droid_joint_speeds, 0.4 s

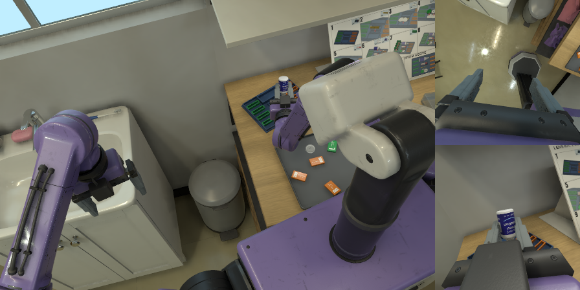R joints 108 -12 8 90 -111 -92 -167, 656 -223 928, 89 -45 -3, -45 -89 0, 31. L joints 159 80 60 120 9 -158 -67, 340 341 1205, 0 0 -100, 0 -100 0, 94. Torso joints 768. Base. Camera -71 197 1827, 56 -12 -82, -39 -91 -14

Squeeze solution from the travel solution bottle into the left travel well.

[0.00, 0.00, 0.00, 0.00, 0.00, 0.00, 0.00, 0.99, 0.00, 0.00, 0.00, 0.00, 0.00, 0.00, 0.00, 0.00, 0.000, 0.000, 0.000, 0.000]
